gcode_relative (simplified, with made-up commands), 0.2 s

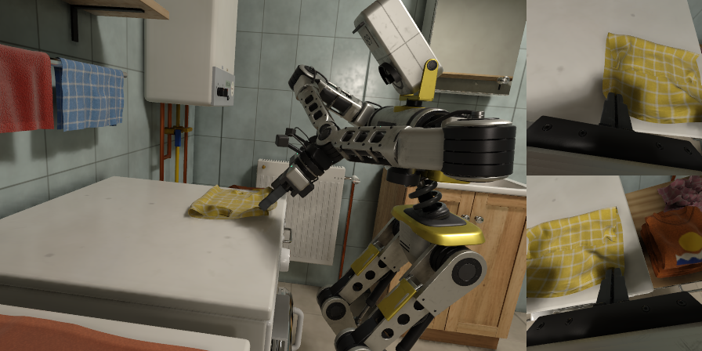R 411 -5 892, 65 -11 -75, -17 -99 0, 2. L 458 190 892, 65 -16 -75, -24 -97 0, 2. Base. Camera 533 914 1120, -9 -97 -22, -99 7 8

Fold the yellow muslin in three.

T1 G91 G1 X3.9 Y-1.0 Z10.9 A0.9 B4.0 C0.1 S5.5
T2 G91 G1 X4.8 Y-0.7 Z11.6 A1.1 B3.8 C0.5 S4.3
